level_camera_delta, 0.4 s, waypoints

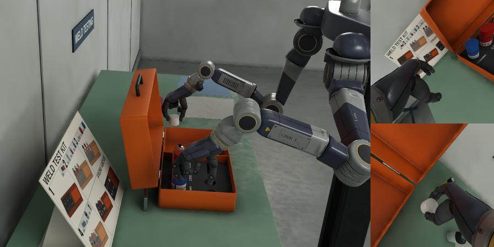R 7 752 1778, -1 100 0, -100 -1 0, 34, tips 15 22 124, 23 71 125, 7 70 125, -10 41 57, -21 40 52. L 72 634 1095, 0 100 0, 97 0 -25, 60, tips 15 -9 125, 24 -84 126, 6 -85 126, -10 -40 66, -22 -39 59. Base. Camera 837, 3 40 92, 100 -7 0

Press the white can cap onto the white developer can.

R510420480500500499485t503534488i499481494m499483493r500500500l500501500 L499500500500500500501t500500500i500499500m500500500r500500500l500500500 B500499500
